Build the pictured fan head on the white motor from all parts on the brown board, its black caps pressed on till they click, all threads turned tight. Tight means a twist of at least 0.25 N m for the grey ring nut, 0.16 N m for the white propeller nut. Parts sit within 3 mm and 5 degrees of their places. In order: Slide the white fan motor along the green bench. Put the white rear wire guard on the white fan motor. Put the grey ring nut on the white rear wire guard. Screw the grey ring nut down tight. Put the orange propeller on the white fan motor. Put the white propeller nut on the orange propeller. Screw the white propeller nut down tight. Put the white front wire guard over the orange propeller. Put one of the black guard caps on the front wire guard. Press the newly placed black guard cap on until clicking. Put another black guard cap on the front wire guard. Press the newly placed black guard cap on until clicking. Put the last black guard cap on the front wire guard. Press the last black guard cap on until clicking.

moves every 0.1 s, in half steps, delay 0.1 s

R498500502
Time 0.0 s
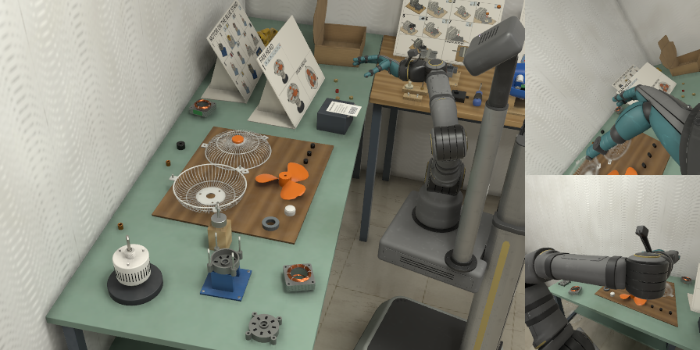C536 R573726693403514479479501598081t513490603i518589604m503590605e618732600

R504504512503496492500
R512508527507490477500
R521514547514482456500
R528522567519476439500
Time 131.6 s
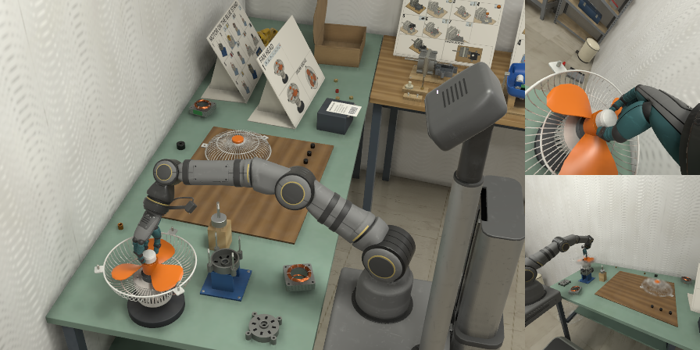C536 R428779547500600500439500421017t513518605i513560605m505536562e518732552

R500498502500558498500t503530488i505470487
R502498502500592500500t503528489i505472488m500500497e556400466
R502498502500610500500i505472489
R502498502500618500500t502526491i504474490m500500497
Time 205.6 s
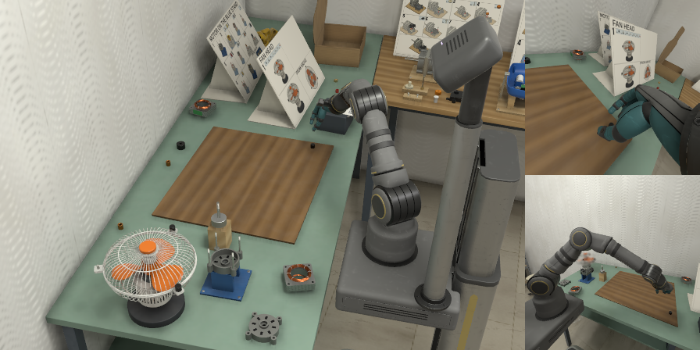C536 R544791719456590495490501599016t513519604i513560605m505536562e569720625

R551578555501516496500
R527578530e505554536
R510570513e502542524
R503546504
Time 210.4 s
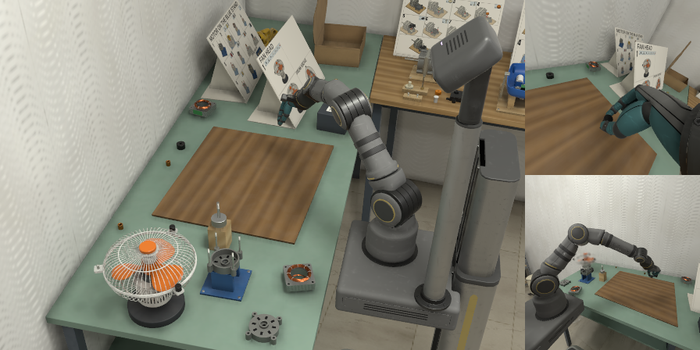C536 R508777701458591494484499599004t513528604i514550605m506538553e555711607

R391446405498488500500
R391448405498486498500
R396450410498488500500
R412458422500490500500
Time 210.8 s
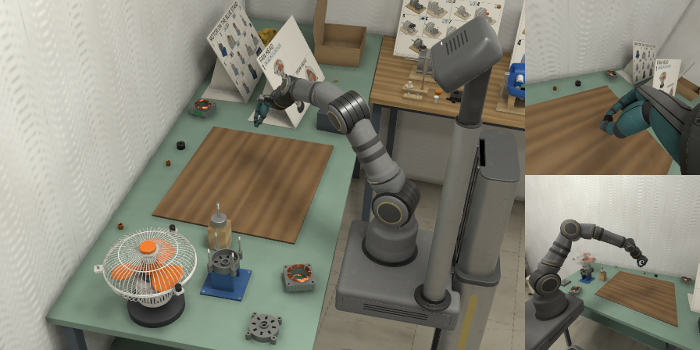C536 R489768684459591490477500597004t513528604i514550605m506538553e551708596

R430466437500492500500
R456478462500494500500
hold
hold
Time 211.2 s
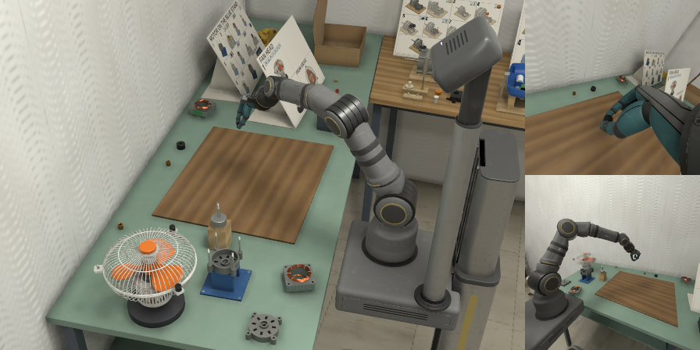C536 R480763676459591489474500596004t513528604i514550605m506538553e550707592

R500500500
hold
hold
B500506500
B500516500
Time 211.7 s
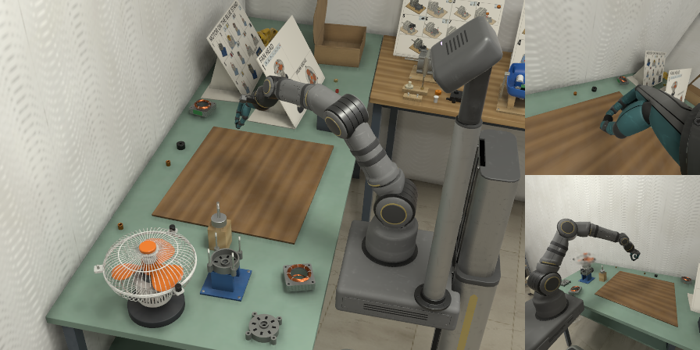C536 R480763676459591489473500596004t513528604i514550605m506538553e550707591

B500529500
B500540501
B500549501
B500557501
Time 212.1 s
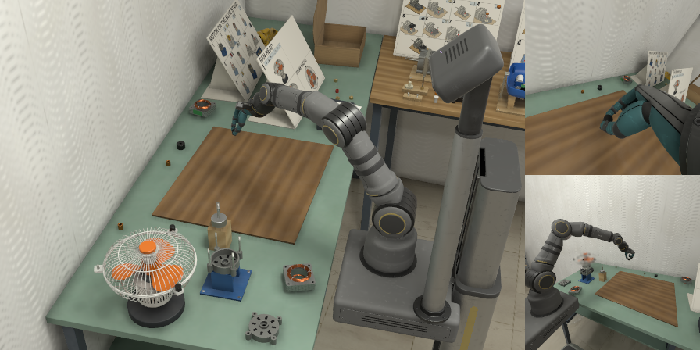C536 R476763661459591489473500596004t513528604i514550605m506538553e546707576

B500564500
B500568500
Rt502510497 B500570501
B500570501
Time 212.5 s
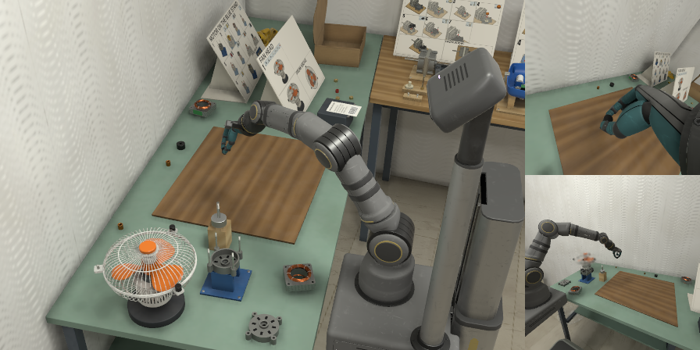C536 R469763634459591489473500596004t513528604i514550605m506538553e540707550

B500567501
B500562501
B500556501
B500548500
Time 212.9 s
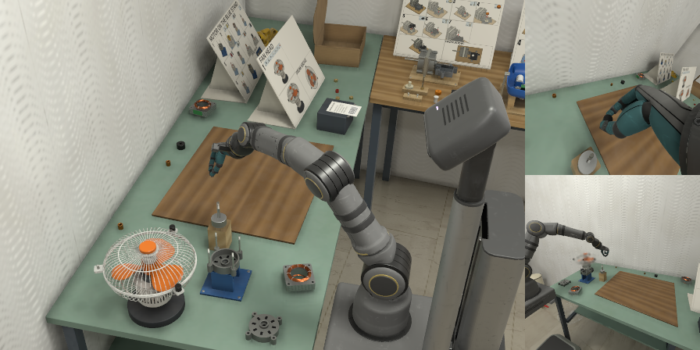C536 R463763608459591489473500596004t514528604i514550605m506538553e533707525

B500537500
B500526500
B500514500
hold
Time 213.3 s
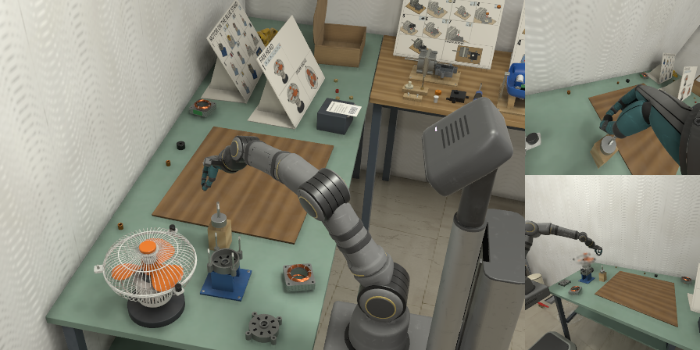C536 R460763597459591489473500596004t514528604i514550605m506538553e530707514

hold
hold
hold
hold
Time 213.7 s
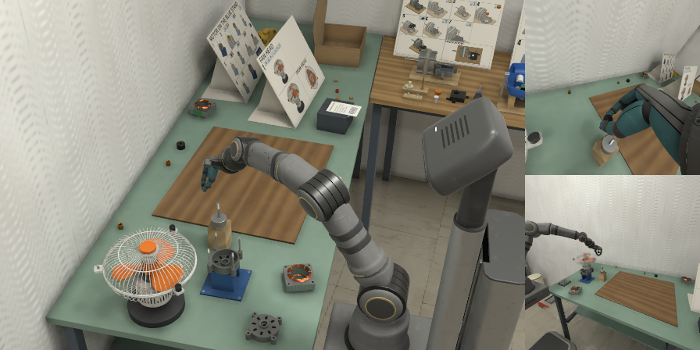C536 R460763597459591489473500596004t514528604i514550605m506538553e530707513

hold
R477500481500498500500
R454500460500494500500
R424500434500490500500
R405500419500488500500
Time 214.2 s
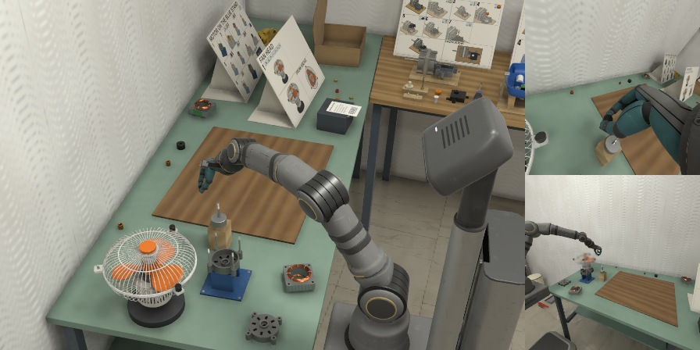C536 R455763593459591488471500596004t514528604i514550605m506538553e529708511

R391500405500486500500
R384500400500486500500
R382500396500486500500
R380500396500486500500
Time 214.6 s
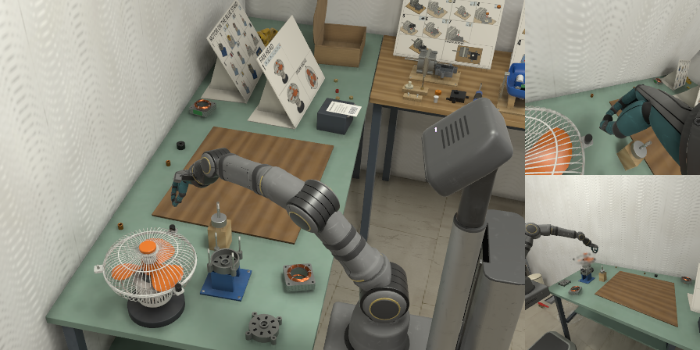C536 R437763577461591485463500593004t514528604i514550605m506538553e522712506

R380500396500486500500
R382502398500486500500
R389504403500486500500
R398506412500486502500
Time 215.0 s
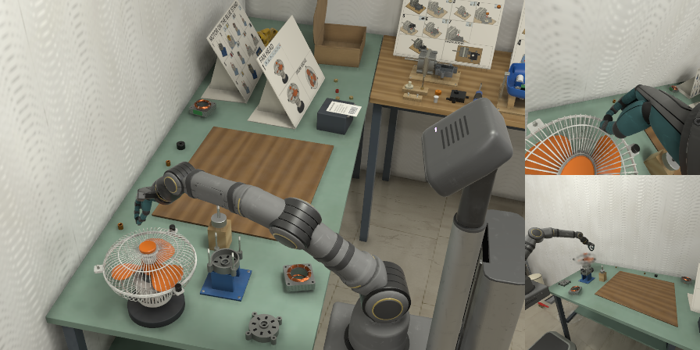C536 R416763559463591482456500590004t514528604i514550605m506538553e512721503

R419516431498488502500
R442528450498492502500
R468542472
R486548488
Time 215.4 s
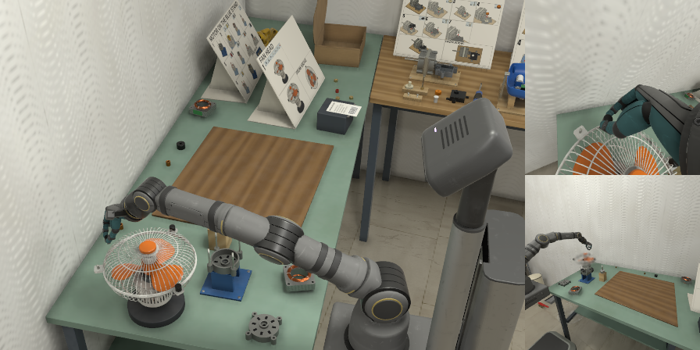C536 R402767547464591479450500587004t514528604i514550605m506538553e506731504

R498536498
R500518502
hold
hold
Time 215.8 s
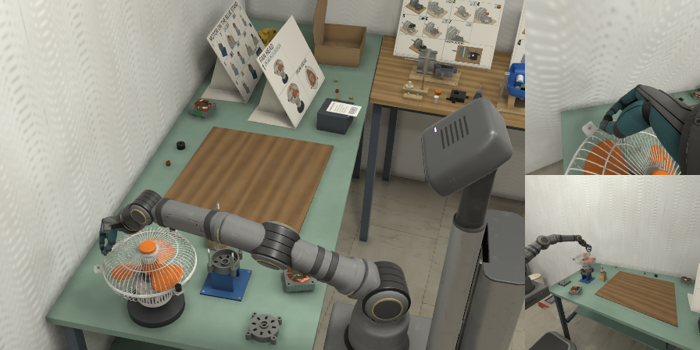C536 R401773546464591479450500587004t514528604i514550605m506538553e506732503

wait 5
R502498502
hold
Rt500509497i501490496
hold
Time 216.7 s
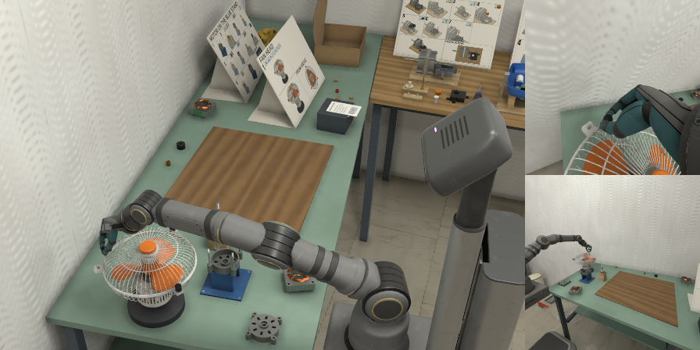C536 R402772546463591479450500587004t514528604i513550605m506538553e506732503

hold
hold
R493506493
R484510486
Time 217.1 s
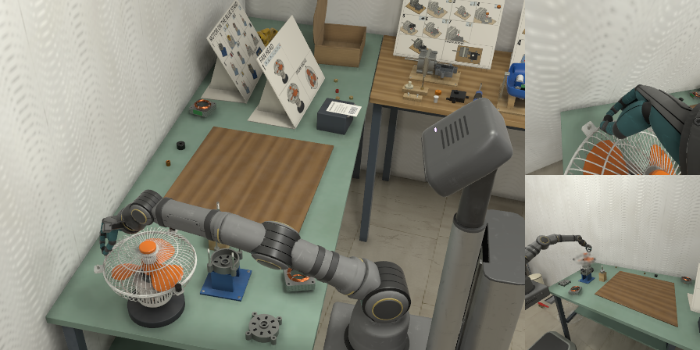C536 R401773546463591479450500587004t513527604i513550605m506538553e506732503

R477516479
R477516479
R484518484
R491518491
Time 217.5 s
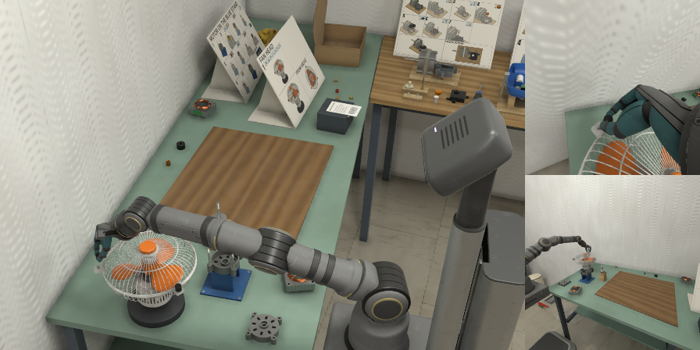C536 R398776542464591479450500587004t513527604i513550605m506538553e504737503

R495516497
R498514500
R500512500
R500512502
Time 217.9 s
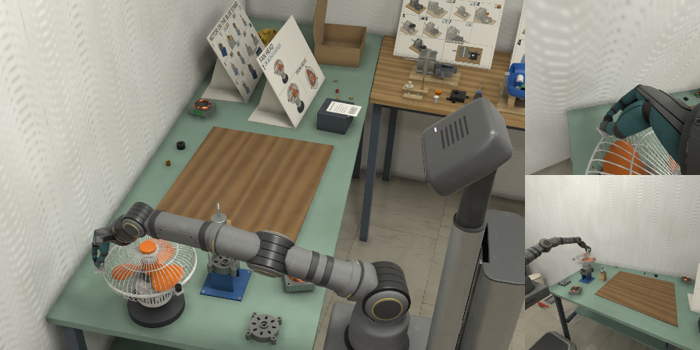C536 R397778542463591479450500587004t513527604i513550605m506538553e503738503

R500510500
R500510502
hold
R502504502
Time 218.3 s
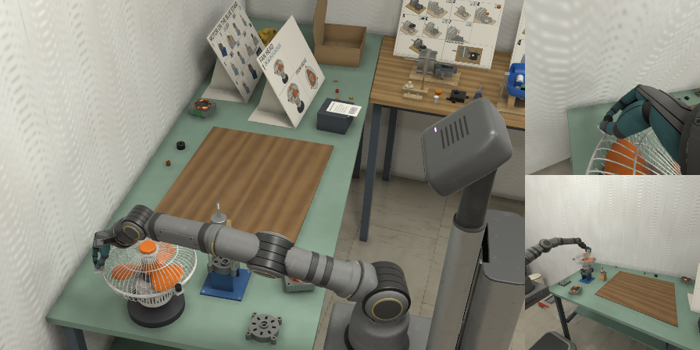C536 R397780542463591479450500587004t513527604i513550605m506538553e503738503

hold
hold
hold
R500500500
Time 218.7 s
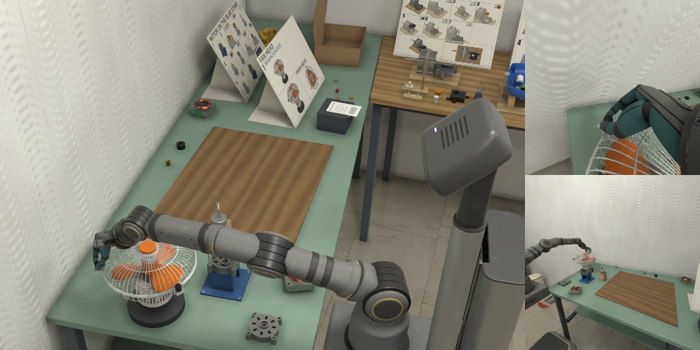C536 R397780541463591479450500587004t513527604i513550605m506538553e503738503

R500502500t501508498i501493498
Rt500503499i500498499
Rt500499500i500501500
Rt500498500i500501500
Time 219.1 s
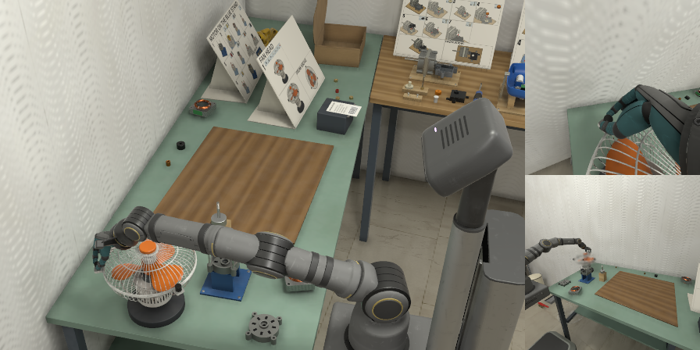C536 R397781541463591479450500587005t513527604i513551605m506538553e503738503

Rt500498500i500501500
Ri500501500
hold
R502494502m500500501
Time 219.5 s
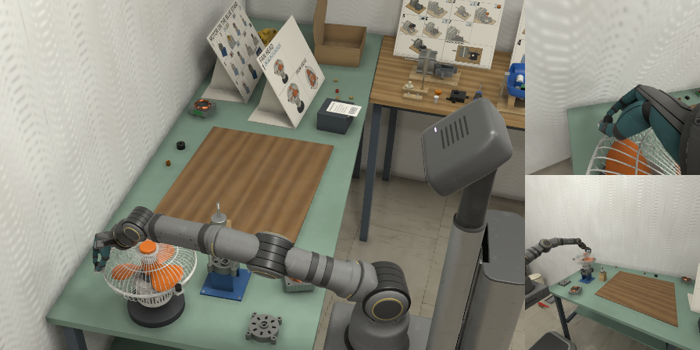C536 R397781541463591479450500587008t513525604i513553605m506538553e503738503

R505488503t500499500i500501500m500500502
R505484503i500502500m500499506
R502484502t500502500i500498500m500499509
R500484502t500504500i500496500
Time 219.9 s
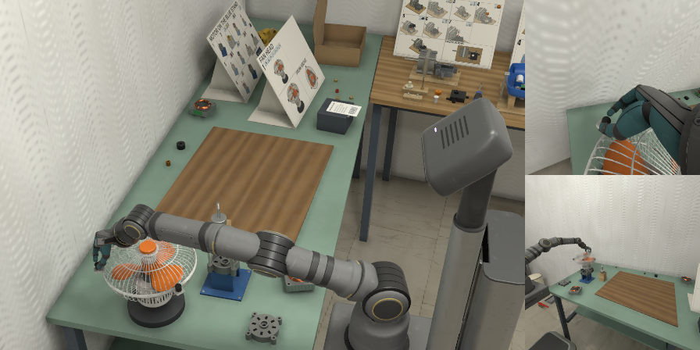C536 R397779542463591479450500587008t513525604i513554605m506536558e503737503

R500486502
Rt500504500i501496500
Rt500503500i501496500
Rt500503500i501496500
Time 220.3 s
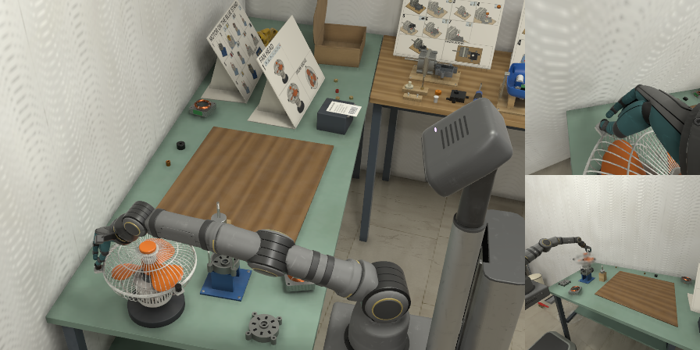C536 R397777542463591479450500587001t513529604i514549605m506537562e504737503

R500502500t500504500i500496500
R500506500i500496500
R500510500t499504500i500496500
R500510500t499504500
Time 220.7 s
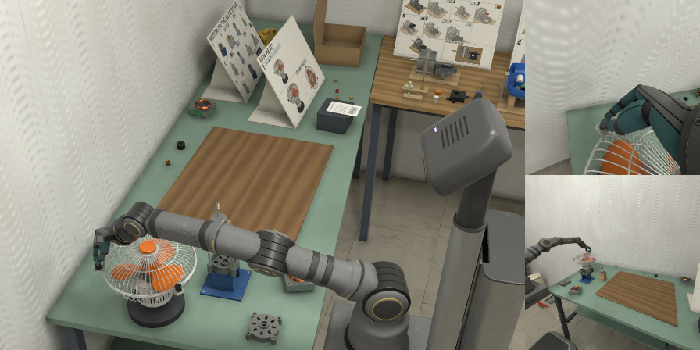C536 R397778542463591479450500587000t513533604i514544606m506537562e503737503

R500512502t500504500
R500516502t500503499i500496499
R500520502t501506497i502491497m500500498
R500518502500500498500t501508496i502490496m500500497
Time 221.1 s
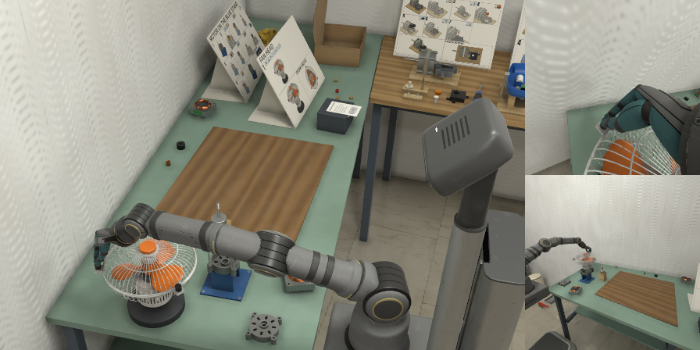C536 R397779542463590479450499587000t513533605i514543606m506537562e503737503

R500518500i502490496
Rt500511496i501490496m500500497
hold
hold
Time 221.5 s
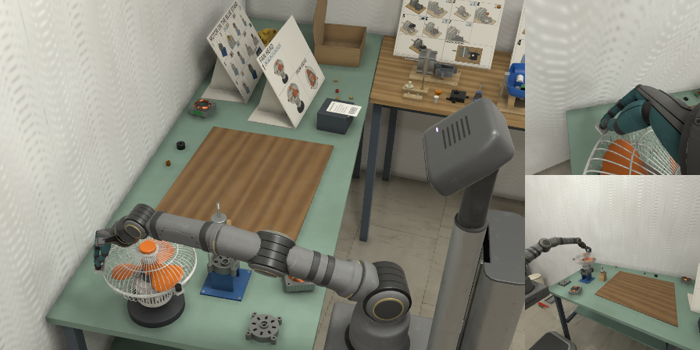C536 R397779542463590479450499587000t513532604i515541605m506537558e503737503

R500498498m500500497
R500476498
R502442500
R510412503t501509497i501492497m500500498
R536406497499500504500t501500500i500502500m500500501
